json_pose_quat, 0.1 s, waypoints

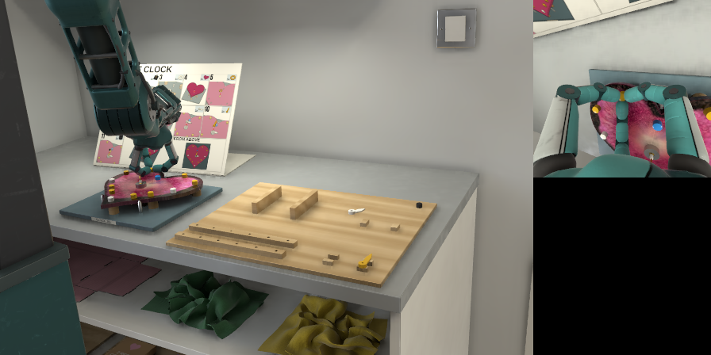R 513 367 903, 17 34 -93, -42 -83 -38, 8, tips 0 -12 136, 11 6 136, -11 6 136. Base. Camera -411 -641 1314, 77 55 -32, 56 -82 -7
{"arm": {"position": [0.513, 0.367, 0.903], "rotation": [0.188, -0.954, 0.228, -0.044], "gripper": 0.008, "thumb": [0.000, -0.012, 0.136], "index": [0.011, 0.006, 0.136], "middle": [-0.011, 0.006, 0.136]}, "base": [0.000, 0.000, 0.000]}

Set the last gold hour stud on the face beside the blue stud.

{"arm": {"rotation": [0.183, -0.955, 0.228, -0.043], "gripper": 0.005, "thumb": [0.000, -0.011, 0.135], "index": [0.010, 0.005, 0.136], "middle": [-0.010, 0.005, 0.136]}}
